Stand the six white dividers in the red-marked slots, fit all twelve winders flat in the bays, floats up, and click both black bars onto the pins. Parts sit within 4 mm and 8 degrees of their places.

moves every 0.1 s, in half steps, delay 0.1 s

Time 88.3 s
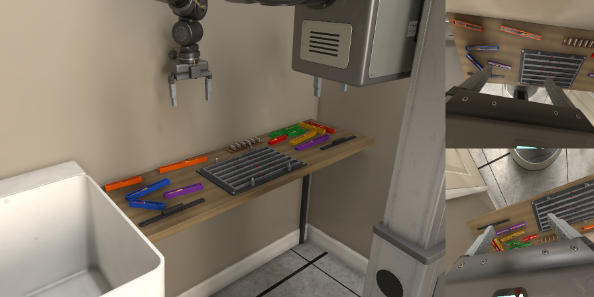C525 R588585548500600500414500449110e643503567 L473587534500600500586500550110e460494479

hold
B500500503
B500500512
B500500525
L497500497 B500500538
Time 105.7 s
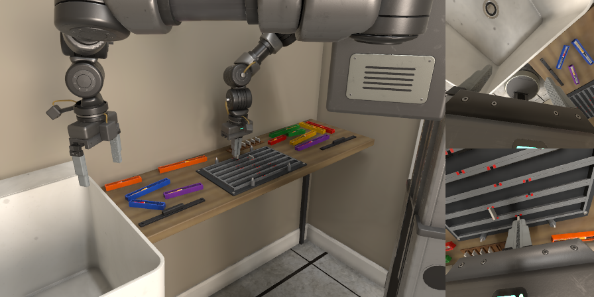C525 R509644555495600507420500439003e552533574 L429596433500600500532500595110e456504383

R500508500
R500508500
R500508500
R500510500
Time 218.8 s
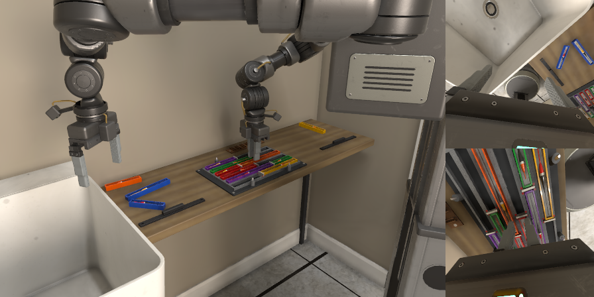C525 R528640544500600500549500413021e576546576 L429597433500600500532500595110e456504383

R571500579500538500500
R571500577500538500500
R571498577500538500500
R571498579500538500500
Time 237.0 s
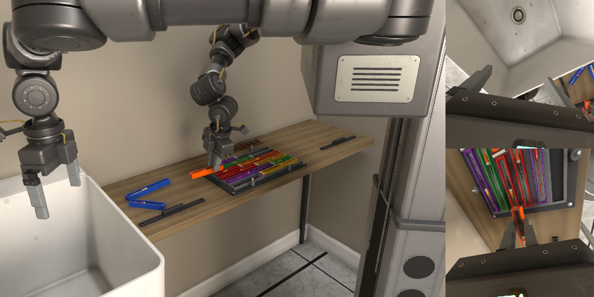C525 R492637517483596521556527422018e503541557 L418596404500600500513500599110e454504361

R602500506e527526510
R589504503500496500500e515526501
R574506500e503522489
R551508498e501522487
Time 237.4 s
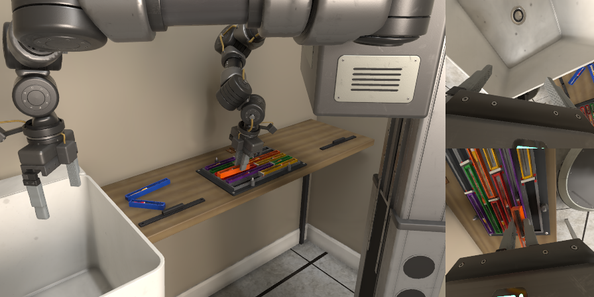C525 R513638518482596520558527423017e508546558 L418596404500600500513500599110e454504361

R532512496e506522492
R516516498e511514501
R506516501e514508507
R502512500e511506510
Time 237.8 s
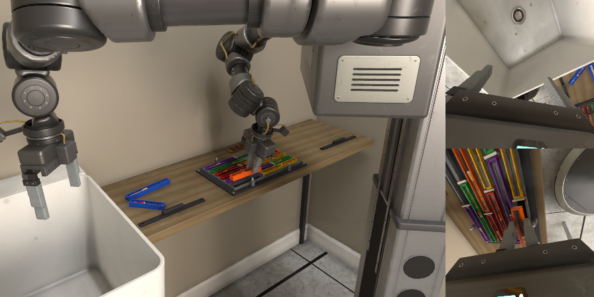C525 R521640517482596520558527423017e509550557 L418597404500600500513500599110e454504361

R502506500e508502506
R500502500e503498503
Re500498502
hold
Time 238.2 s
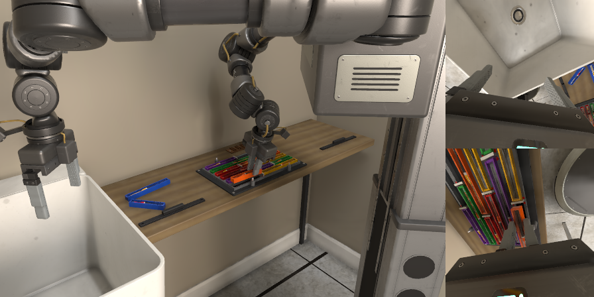C525 R521642518482596520558527423017e511550558 L418596404500600500513500599110e454504361

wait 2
R502502500
R502506500
R502510501
R502512501
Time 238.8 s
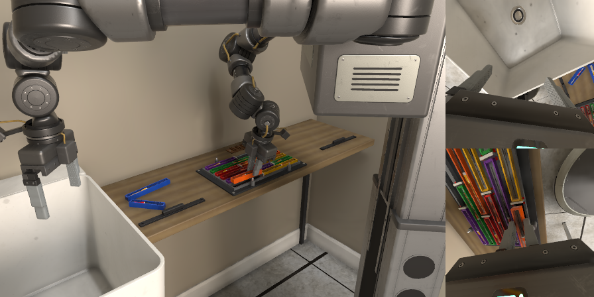C525 R522642518482596520558527423017e511550558 L418596404500600500513500599110e454504361

R502510501
R500508500498500499500
R500506500495500497500
R500504500495500497500
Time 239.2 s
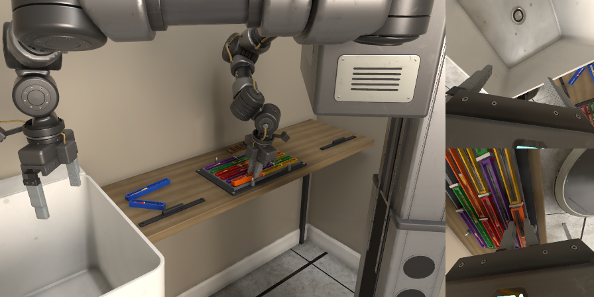C525 R522645518483597520558526423017e515550561 L418596404500600500513500599110e454504361

R500502500495500495500
R500504500495500495500
R498504500495500495500
R500504498495498495500
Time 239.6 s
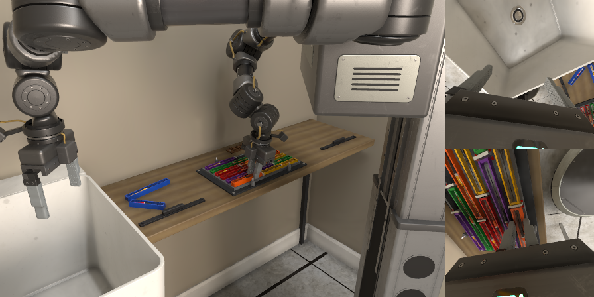C525 R522646518486598517559522422017e517548564 L418596404500600500513500599110e454504361

R500502498497500495500
hold
R498500500
hold
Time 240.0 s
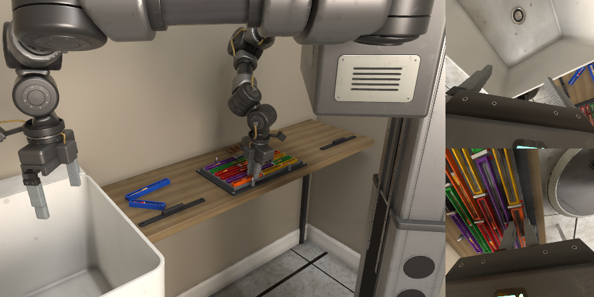C525 R522646518489598514560518422017e518547565 L418596404500600500513500599110e454504361

hold
R500500500500500500510
R500500500500500500503
R500488500
R498470500
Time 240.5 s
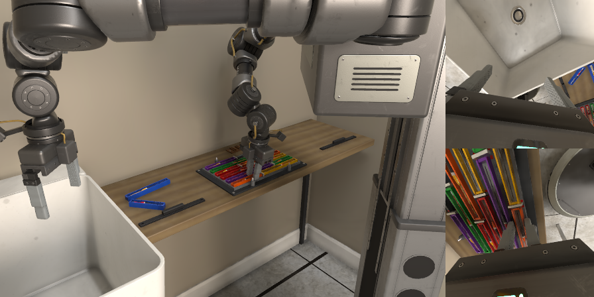C525 R522646518490598514560518422027e518547565 L418596404500600500513500599110e454504361

R484462502
R458468504500498498500
R432480507
R411492505498498499500e470466495
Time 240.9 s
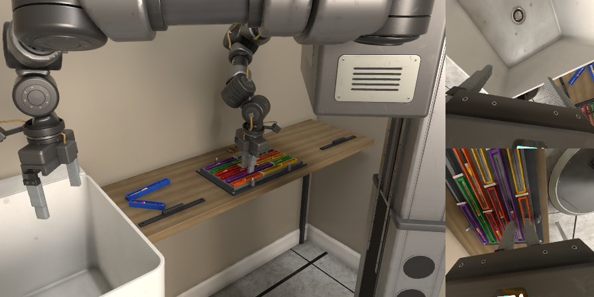C525 R515639519490599514561517422020e514543566 L418596404500600500513500599110e454504361

R398498496495496497504
R397500484494494493500
R398500478492494494506
R397500482493494496500
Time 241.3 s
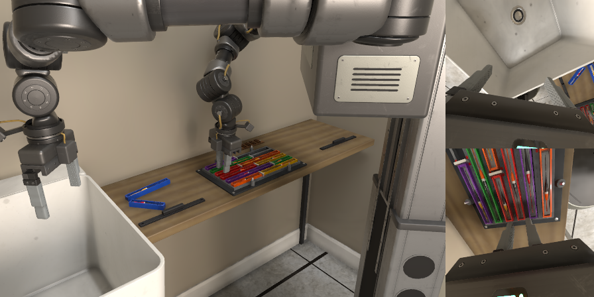C525 R494639517493599510564512424026e507537563 L418596404500600500513500599110e454504361

R398500488495496495500e456484465
R397500490495496495500
R397500490495496497500
R397500492493496498500
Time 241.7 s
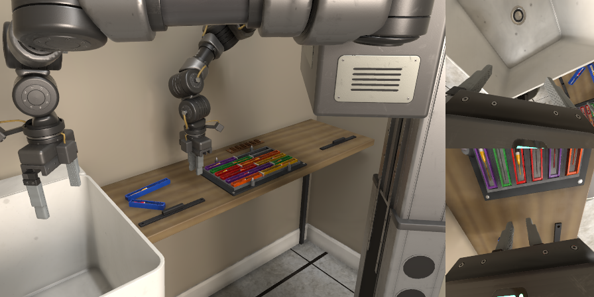C525 R472639514497600505567506426026e498534556 L418596404500600500513500599110e454504361

R399500492493496498504
R402500493495496497500
R416502494497496497500e461498442
R437508497498496499500e469500450
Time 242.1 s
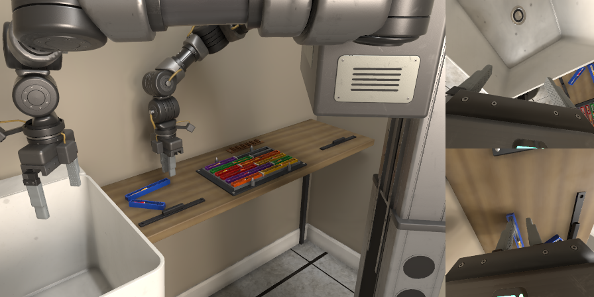C525 R451639512499600501569501427026e490534545 L418596404500600500513500599110e454504361

R463516499
R484520500
R498516500
R500508500
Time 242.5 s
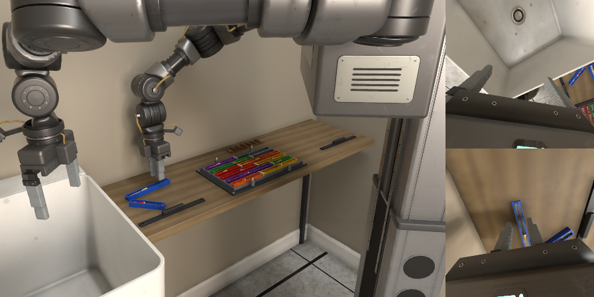C525 R444643512500600500570500428030e485535536 L418597404500600500513500599110e454504361

hold
hold
hold
R500510500
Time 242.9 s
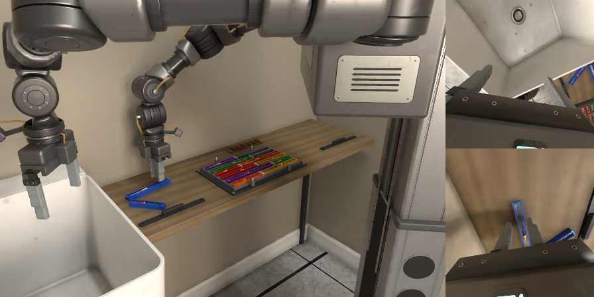C525 R444643512500600500570500428030e486536536 L418597404500600500513500599110e454504361

R502520500
R501524498
R500520500
R500512500
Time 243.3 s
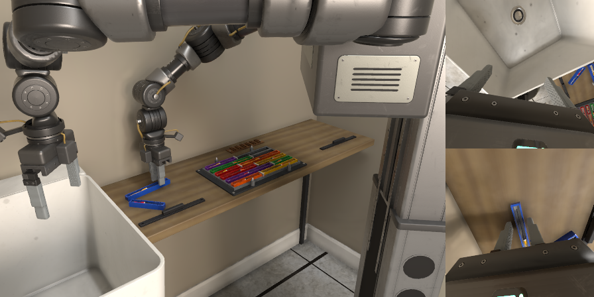C525 R444647511500600500570500428030e486538534 L418596404500600500513500599110e454504361

hold
hold
R500500500500500500482
hold
hold
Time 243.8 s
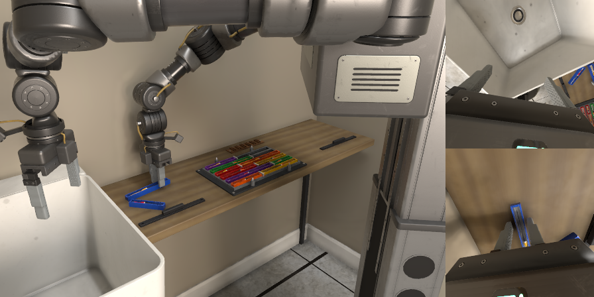C525 R444649512500600500570500428030e486540533 L418596404500600500513500599110e454504361

hold
hold
hold
R502500500500500500493
R500500500500500500504
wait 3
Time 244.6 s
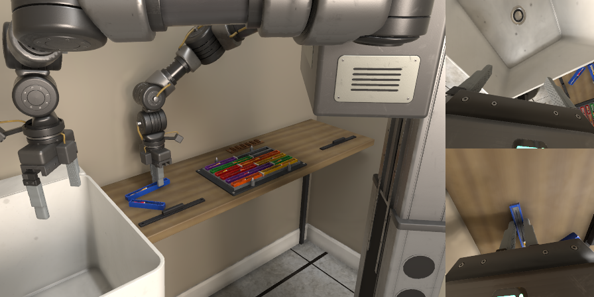C525 R444649512500600500570500428017e486540533 L418596404500600500513500599110e454504361

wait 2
R502478500
R502458500
R512448507
R530454520
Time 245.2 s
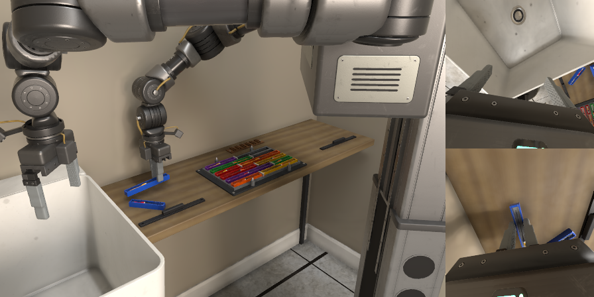C525 R444643512499600500570501428017e486537536 L418597404500600500513500599110e454504361

R552470537498502500500
R574490552498504500500e549480581
R587500561
R589500561500504498500
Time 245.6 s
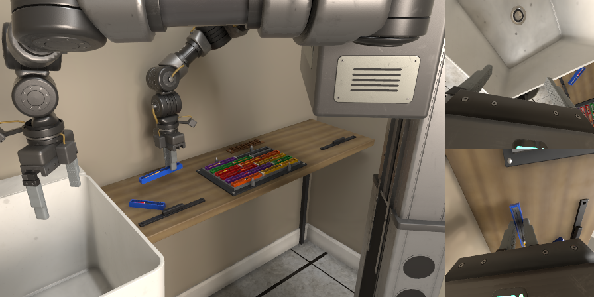C525 R457638520499600500569501427017e493531550 L418597404500600500513500599110e454504361

R589500561
R589500561500504500500
R589500561
R589500561498502500500
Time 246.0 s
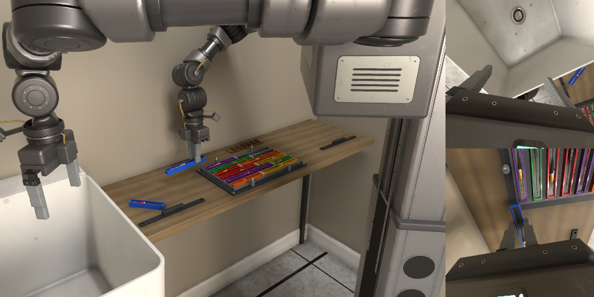C525 R475638534499600500567500425017e507529566 L418597404500600500513500599110e454504361

R589500561498504500500
R589500561e582478550
R589500561500504500500
R589498561
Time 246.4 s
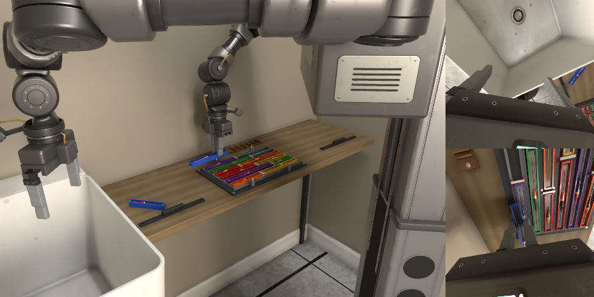C525 R497638549499600499565500424017e530525581 L418596404500600500513500599110e454504361

R589500561500502500500
R589500561500504500500
R588500563
R589498561498504500500
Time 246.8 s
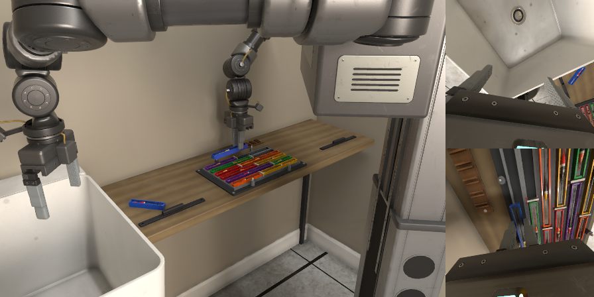C525 R516638562499600499563500422017e549521587 L418596404500600500513500599110e454504361

R584498556
R576500551500502500500
R555508538
R532514523500502500500
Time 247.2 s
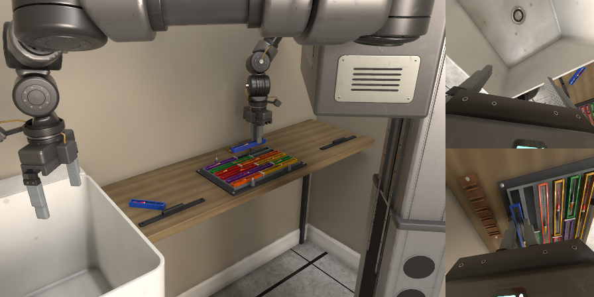C525 R531638572499600498562500421017e561516589 L418596404500600500513500599110e454504361

R515518511
R505518503
R502514500
R500506500
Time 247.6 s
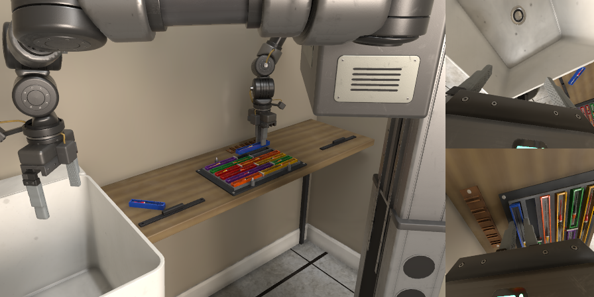C525 R533642574499600498561500421017e563517589 L418597404500600500513500599110e454504361

R500502500
hold
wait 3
R500500498
R500504498
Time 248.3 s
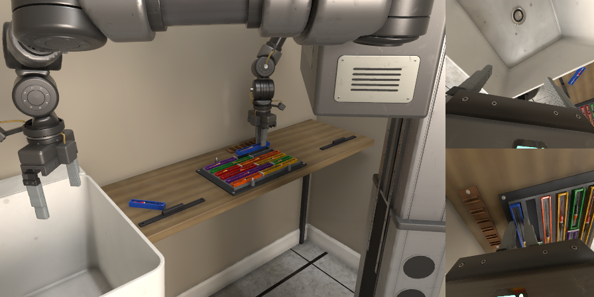C525 R534642574499600498561500421017e562518589 L418596404500600500513500599110e454504361

R497508497
R497508497
R497508497
R500508498
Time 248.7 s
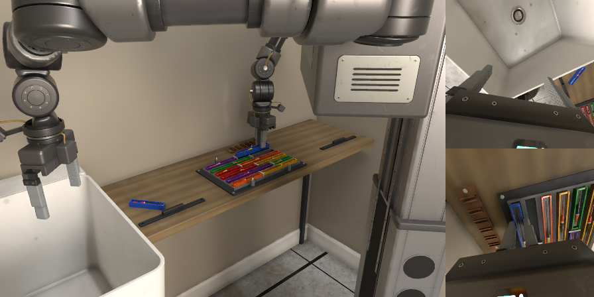C525 R533644574499600498561500421017e561519589 L418596404500600500513500599110e454504361

R500510500
R500510500
R500510500502500500500
R502508500503502497500
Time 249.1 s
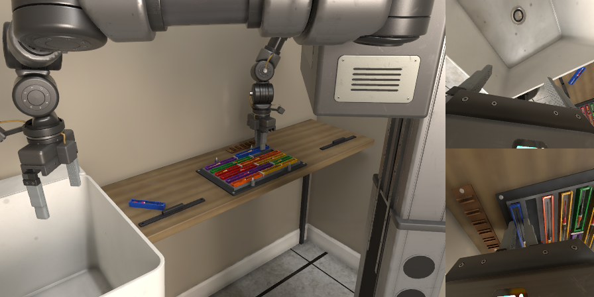C525 R533646574498600498561500421017e560520589 L418596404500600500513500599110e454504361

R500506500
hold
R500500500
hold
hold
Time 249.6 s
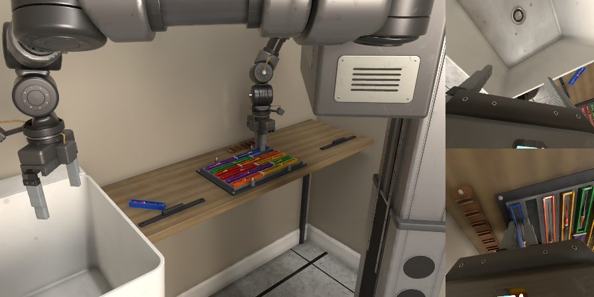C525 R533647574500600500560500420017e558521588 L418596404500600500513500599110e454504361

R500500500500500500510
R500500500500500500504
hold
hold
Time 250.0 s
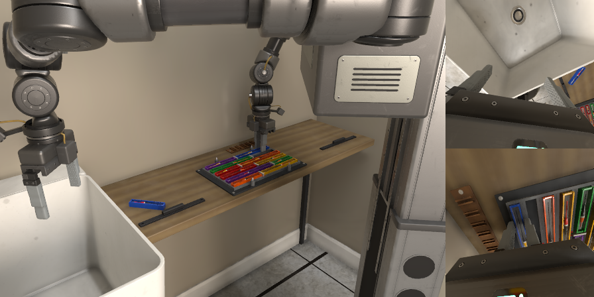C525 R533647574500600500560500420021e558521588 L418596404500600500513500599110e454504361

R500488498
R497468497
R486462485500490500500
R467470465500474500500e482490500
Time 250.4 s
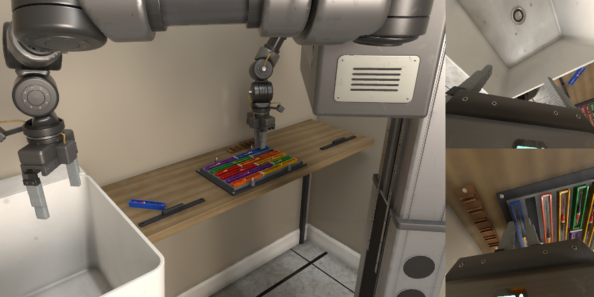C525 R532643573500600500561500421021e560520589 L418596404500600500513500599110e454504361

R443482444500460500500
R428492431500450500500
R424498424500446498503
R422500424500446500500
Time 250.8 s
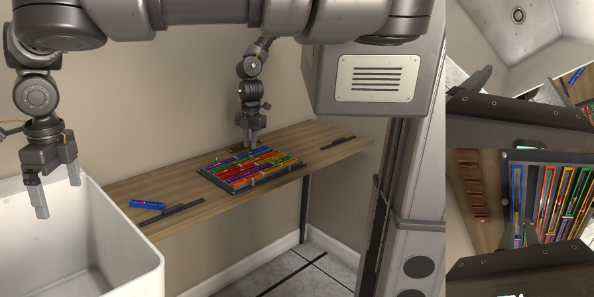C525 R518640559500600499585500448021e547522587 L418597404500600500513500599110e454504361

R422500424500446500500
R424500424500446500500e401518465
R424498424500446500500
R422498424502446500500
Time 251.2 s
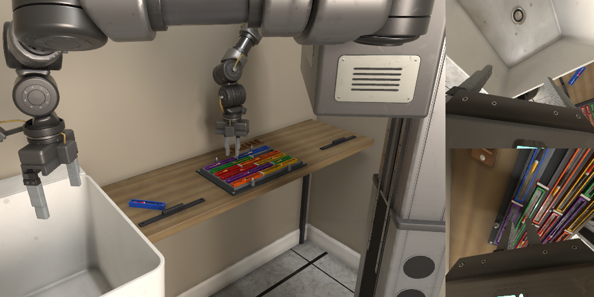C525 R504640544500600499598500481024e532525582 L418596404500600500513500599110e454504361

R421500423500446500500
R421500423500446500503
R424500424500446500500
R423498422500444500500e412500429
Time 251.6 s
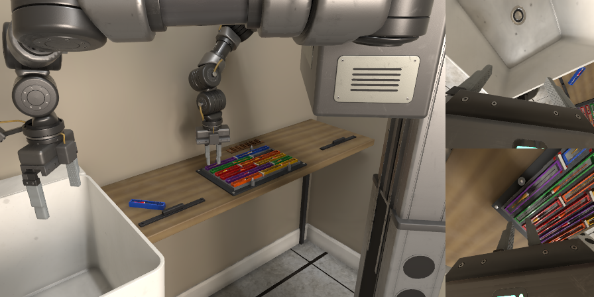C525 R487640528500600500598500521024e512529570 L418596404500600500513500599110e454504361

R423500422500446500503
R422498424500446502500
R424500424500446500500
R424498426500446500500
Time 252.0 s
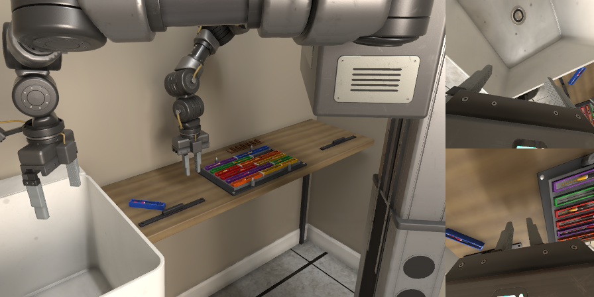C525 R470640511500600500581500559028e495529554 L418597404500600500513500599110e454504361

R422498424500446500500
R422500424500446502503e446494404
R424500426500448502500e450492399
R426498425500448500500
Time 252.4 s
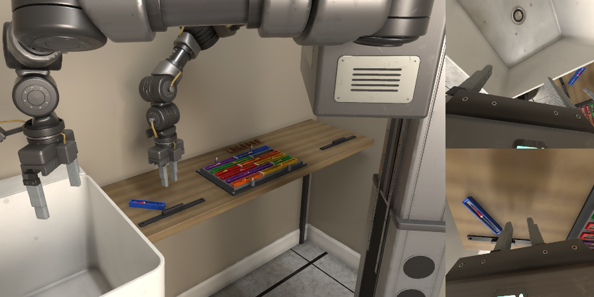C525 R454640495500600500551500586031e482529534 L418597404500600500513500599110e454504361

R437502437500454500500
R454508456500466500500
R471514474499478502500
R486520487
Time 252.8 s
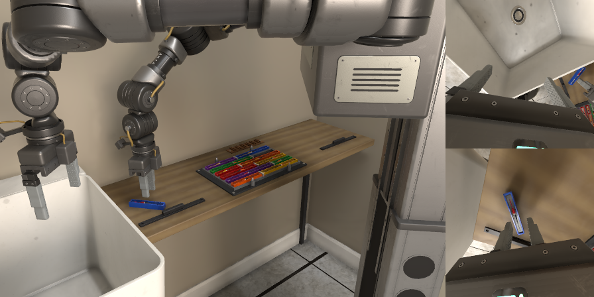C525 R441641483501600500523500597031e475529514 L418597404500600500513500599110e454504361

R497518497
R500508500500500500500
hold
hold
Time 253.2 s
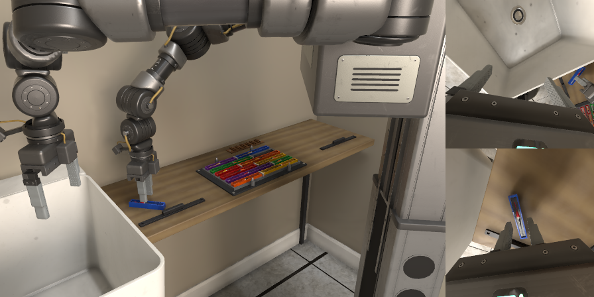C525 R440643482500600500521500598031e476532511 L418596404500600500513500599110e454504361

R500510500
R498520500
R500524498
R500520498
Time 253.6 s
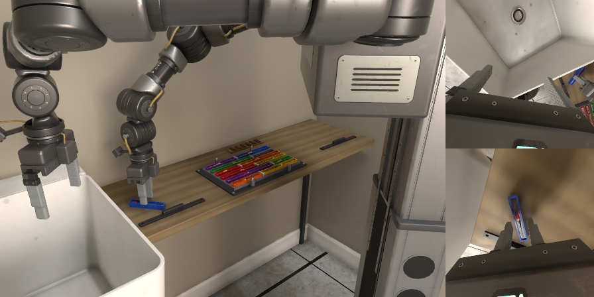C525 R440646482500600500521500598031e476534510 L418596404500600500513500599110e454504361

R500512500e506518499
R500504502e505514503
Re503506503
hold
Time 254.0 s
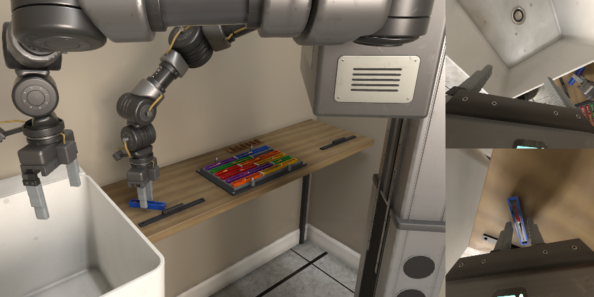C525 R440648482500600500521500598031e477537509 L418596404500600500513500599110e454504361

hold
R500500498500498500482
hold
hold
hold
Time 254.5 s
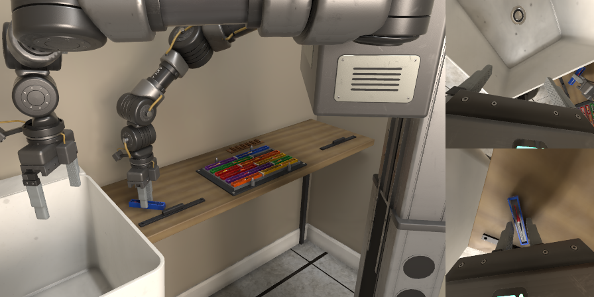C525 R440649482500600500520500598020e477537509 L418597404500600500513500599110e454504361

R500500500500500500493
hold
hold
R502480500
R502458501500502500500
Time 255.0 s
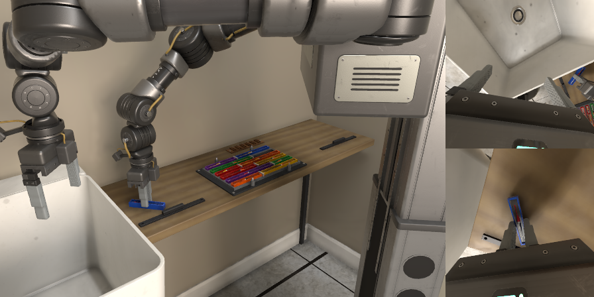C525 R440648482500600500520500598017e477537509 L418597404500600500513500599110e454504361

R508448508500506500500
R521454519500512500500
R542470537500528500500
R565488556500544500500
